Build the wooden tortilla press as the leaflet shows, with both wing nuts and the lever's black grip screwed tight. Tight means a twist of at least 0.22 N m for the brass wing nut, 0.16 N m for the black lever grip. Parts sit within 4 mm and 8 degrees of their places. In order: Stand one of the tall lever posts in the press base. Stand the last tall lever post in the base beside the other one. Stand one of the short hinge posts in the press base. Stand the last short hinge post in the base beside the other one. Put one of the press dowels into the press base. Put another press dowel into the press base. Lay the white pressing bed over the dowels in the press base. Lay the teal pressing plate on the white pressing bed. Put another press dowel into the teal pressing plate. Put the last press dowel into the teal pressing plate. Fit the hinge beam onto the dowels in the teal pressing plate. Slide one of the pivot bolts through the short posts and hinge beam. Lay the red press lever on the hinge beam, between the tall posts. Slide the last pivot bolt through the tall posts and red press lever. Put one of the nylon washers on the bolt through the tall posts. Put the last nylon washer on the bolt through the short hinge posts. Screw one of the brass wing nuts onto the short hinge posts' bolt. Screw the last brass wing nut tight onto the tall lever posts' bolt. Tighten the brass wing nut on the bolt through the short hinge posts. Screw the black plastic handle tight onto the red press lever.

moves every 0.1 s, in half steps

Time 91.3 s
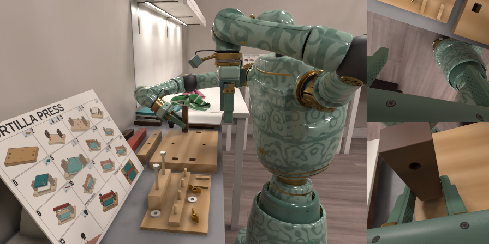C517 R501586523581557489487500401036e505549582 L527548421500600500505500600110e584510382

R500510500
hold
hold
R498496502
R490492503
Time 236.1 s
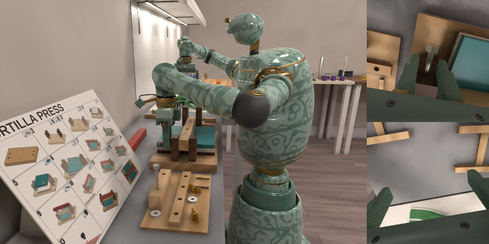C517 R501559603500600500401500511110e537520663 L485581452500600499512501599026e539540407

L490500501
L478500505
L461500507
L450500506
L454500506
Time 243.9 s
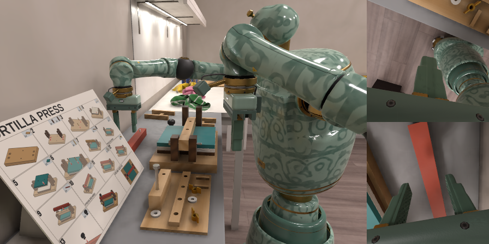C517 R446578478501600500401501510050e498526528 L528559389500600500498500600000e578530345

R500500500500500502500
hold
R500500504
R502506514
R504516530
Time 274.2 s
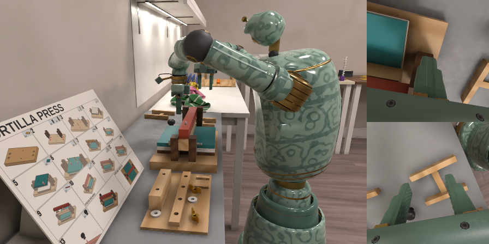C517 R527559591500600500591500458050e575515643 L492573523497600501513499599000e510503454

hold
hold
hold
L494492501
L486480500
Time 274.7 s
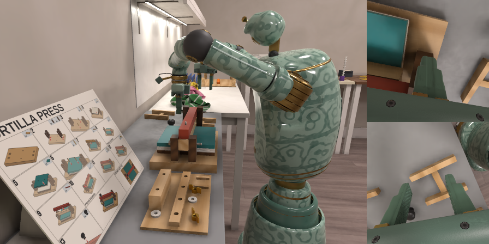C517 R527559591500600500591500458050e575515643 L492572523498600501514499599000e510503454

L479458493
L475442477500500500531
L464448440502502502500
L456466401506504499500
L450488371506504499500
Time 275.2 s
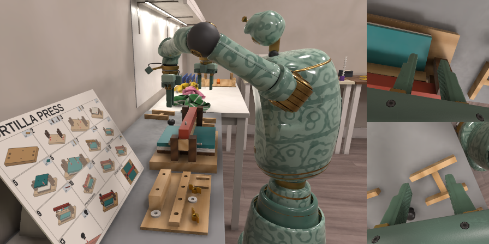C517 R527559591500600500591500458050e575515643 L482561507498600504515497599031e513499443

L452506357506504499500
L464518351504504500500e532516381
L475524346504504500500
L489530344
L499536345
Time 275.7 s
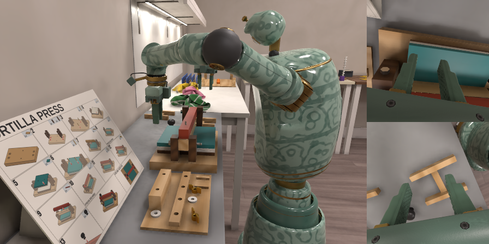C517 R527559591500600500591500458050e575515643 L475567468498600508518492598031e521505412

L511540347498500502500
L526542348
L538542352496498500500e583570403
L549544357e588584413
L561544359494496497500e596584426
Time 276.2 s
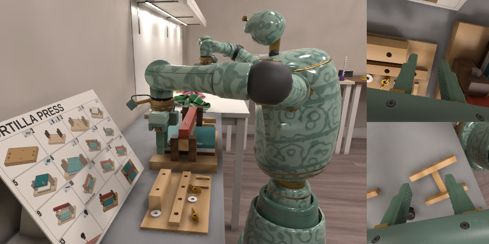C517 R526559591500600500591500458050e575515643 L484579429497600507517494598031e542521386

L572542366492496497500e603580439
L576538380492496497500
L575534392492496497500
L563526420492496497500
L544518446494498497500
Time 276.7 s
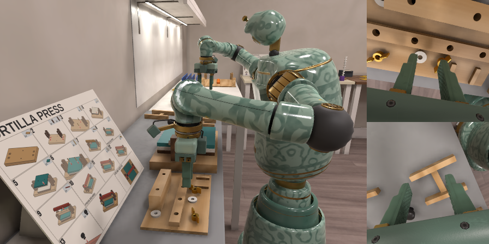C517 R527559591500600500591500458050e575515643 L502588402499600502514498599031e568541375

L523508473
hold
hold
hold
hold
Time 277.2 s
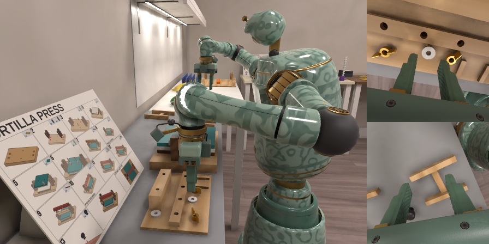C517 R527559591500600500591500458050e575514643 L504589399500600501514500599031e571543374

L502514500
L502528500
L504540500
L502544500
L502536500
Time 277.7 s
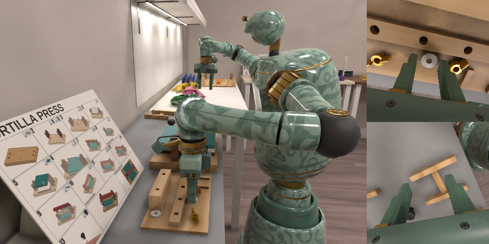C517 R527559591500600500591500458050e575514643 L505598399500600500514500599031e572544374

L500520500
L502508500
hold
hold
L502502500500498500469
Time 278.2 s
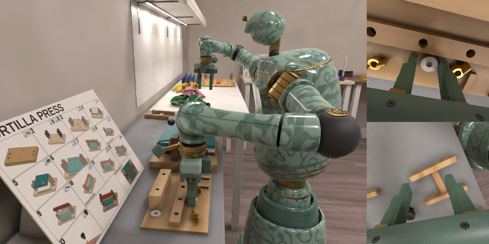C517 R527559591500600500591500458050e575514643 L505599399500600500514500599030e572544374

hold
L502502502500500498500
hold
hold
hold
L500492500
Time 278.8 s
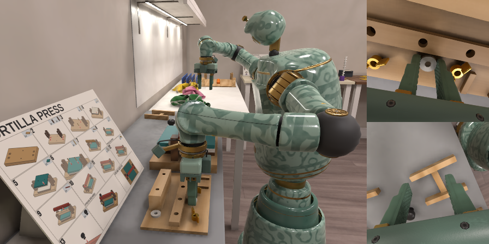C517 R527559591500600500591500458050e575514643 L505599400500600500513500599022e572544374

L500480500
L500462500
L502452500
L502456500
L500468500
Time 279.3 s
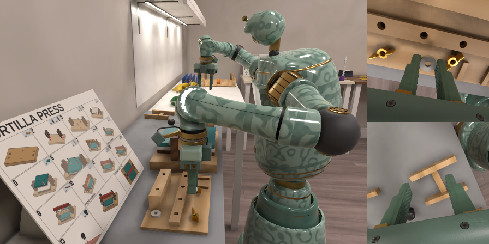C517 R527559591500600500591500458050e575514643 L505590399500600500513500599022e571543374

L500484500
hold
hold
hold
B495503500
B485507501
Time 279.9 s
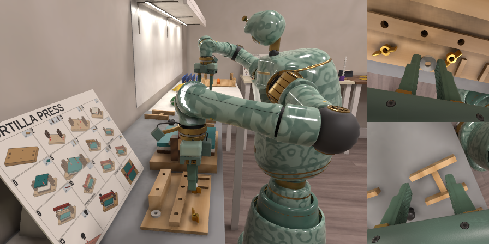C517 R527559591500600500591500458050e576514643 L505588399501600500513500599022e572542374

B475513501
L506498497500500502500 B467518502
B460521502
B455523502
B452525502
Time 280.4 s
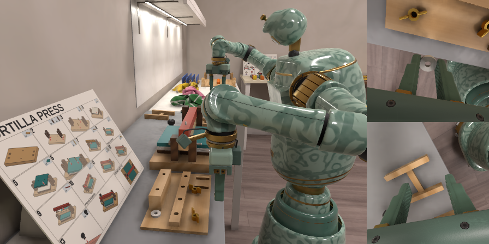C517 R543559578500600500591500459050e592514631 L522588387500600500513500599022e589542362

B452525503
B454524503
B459521502
B467517501
L500498502 B476513501
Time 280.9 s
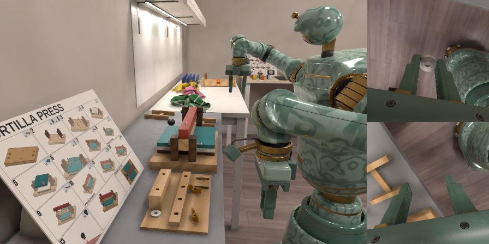C517 R564559563500600500591500459050e611514616 L545588371500600500512500599022e611542347

B486508501
hold
hold
hold
hold
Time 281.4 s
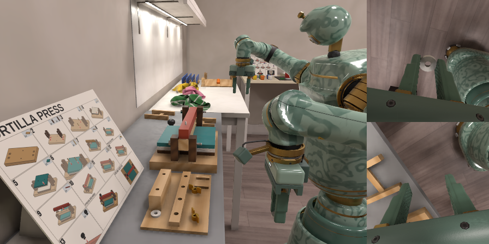C517 R566559561500600500591500460050e614515613 L548588369500600500512500599022e615542344

hold
hold
hold
R481502490494510501480 L490498517503512506500
R455504477488524499500 L478498537506528513500
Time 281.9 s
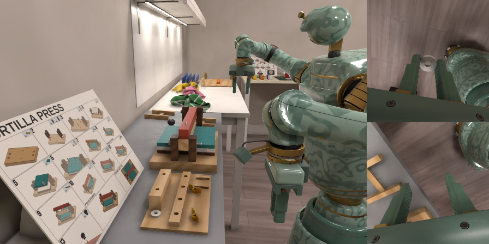C517 R566559560500600500591500459050e613515613 L548588369500600500512500599022e614542344

R423508463478538499500 L462496565509548521500
R400510454472550499500 L452496586512562529500
R387512447467558496500 L449494607515568536500
R382510444465560494500 L450492621521568540500
R380510444465558490500 L454490635527568539500
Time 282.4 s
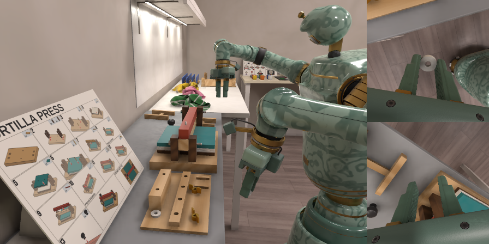C517 R539562548498597475562482424030e596518606 L535587394477596517563502577022e608538345

R380510444464558486500 L460488646535566540500
R382510444464556484500e431526448 L469484655541560541500
R382510444463556480500 L477478660547554541500
R383508446463554478500 L486472661553546540500
R389508449465550476500 L491470658557538537500
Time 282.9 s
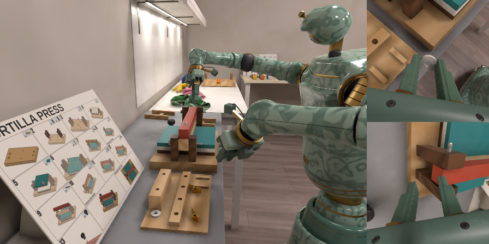C517 R508564534495585447513448415030e577525590 L527583434467570563592510537022e595533349

R421506463474534483500 L496470631552524530500e443504525
R453504478485522490500 L501472607547514524500e452516522
R470500486489514493500 L506472594543510521500
R478498489492510497500 L505472592543506519500
L503470590544500517500
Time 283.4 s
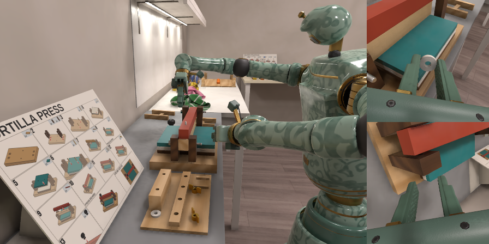C517 R494565527492577436490436424030e569530579 L526576463467532589594518529022e581541356

R498500500500502500500 L503468590546494514500
L501466593548488514500
L499462603556474513500
L496462611562458509500
L495472607557444501500
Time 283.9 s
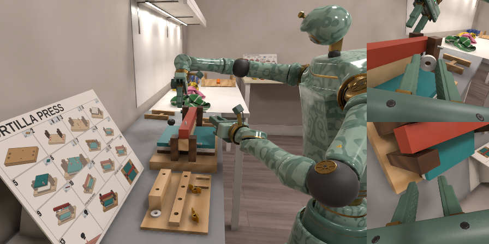C517 R494565527492577436490436424030e568530578 L526568487454491588587513547022e572572374

L497488593544434495500
L504504580524426485500
L513516571507424475500
L522524566488426469500
L527524557478436468500
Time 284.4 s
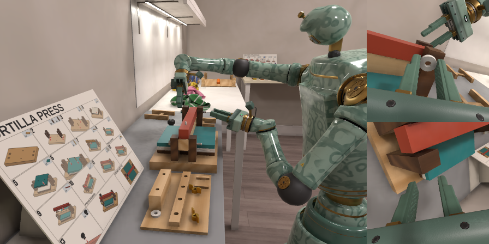C517 R494565527492577436490436424030e568530578 L527569511408483536538492592022e580603424

L525518541478452472500
L519512526483470480500e540498596
L512506513491486489500
hold
hold
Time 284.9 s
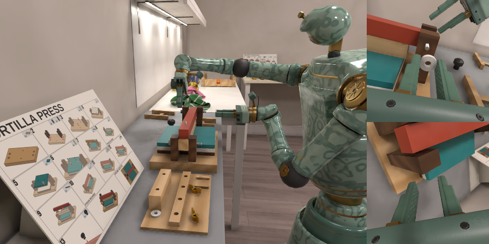C517 R494566527492577436490436424030e568530578 L531572518401500513513500599022e590604447

R501506494
R501518488
R502530480
R503534475
R504526479
